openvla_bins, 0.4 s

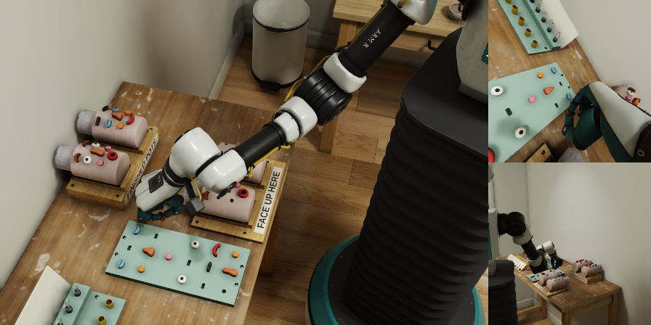R -174 117 1242, 9 54 84, -98 21 -3, 0, tips 17 36 105, 19 55 108, 6 45 65, -10 41 58, -22 41 52. Base. Camera 1107, 1 -62 -78

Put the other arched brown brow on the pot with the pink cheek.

137 114 123 136 111 73 0 128 128 128 128 128 128 128 128 128 128 128 128 128 128 128 128 128 128
